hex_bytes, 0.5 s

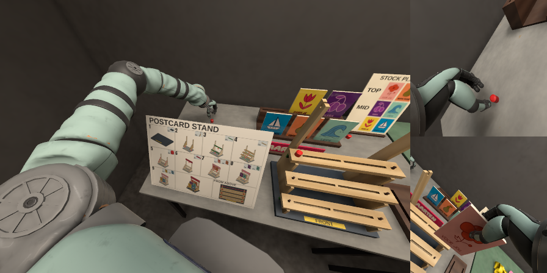R 477 153 116, 3 99 16, 22 -17 96, 3, tips 13 31 105, 21 46 106, 6 47 106. L 8 515 591, 0 100 0, -56 0 -83, 30, tips 13 -19 105, 20 -61 105, 5 -60 106. Base. Head 28 44. Camera 574, -4 77 64, 100 6 0

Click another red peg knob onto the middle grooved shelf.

7FC804803800800800FFF8008008008008008008008008007FF7F486C800800800A1E800800800800800800800800800800800800800800
